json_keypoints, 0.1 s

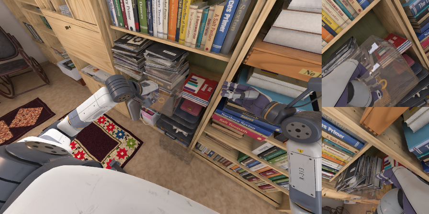R 523 -68 1161, 10 99 -9, 94 -12 -31, 96, tips 15 -12 123, 21 106 124, 4 106 125, -13 107 122, -28 104 102. L 482 208 1036, 24 -8 -97, -93 27 -25, 0, tips 15 -38 124, 20 -51 126, 6 -49 125, -12 -46 121, -28 -49 109. Head 22 50. Camera 122 29 1457, 59 24 -77, 38 -93 0
{"right": {"points": [511.3, -187.0, 1171.4, 468.6, -61.0, 1178.7, 577.9, -75.3, 1142.4], "thumb": [14.9, -12.0, 123.1], "index": [21.1, 105.6, 124.2], "middle": [3.9, 106.3, 125.3], "ring": [-12.6, 106.7, 121.6], "little": [-28.2, 104.3, 102.2]}, "left": {"points": [453.4, 216.6, 1152.0, 472.8, 210.3, 1033.4, 491.4, 204.8, 1038.4], "thumb": [15.3, -37.9, 123.9], "index": [19.6, -51.1, 125.7], "middle": [5.6, -48.6, 124.9], "ring": [-12.1, -46.1, 121.4], "little": [-28.0, -48.8, 109.3]}, "head": [0.387, 0.874]}

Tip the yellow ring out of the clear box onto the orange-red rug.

{"right": {"points": [524.6, -143.9, 1171.6, 471.6, -21.8, 1178.9, 581.7, -27.0, 1142.6]}, "left": {"points": [433.0, 253.5, 1152.6, 453.5, 248.9, 1034.0, 472.4, 245.0, 1039.1], "thumb": [17.5, -68.9, 108.9], "index": [19.5, -31.7, 116.7], "middle": [4.4, -40.4, 120.5], "ring": [-11.5, -43.5, 120.1], "little": [-27.9, -48.7, 109.3]}}
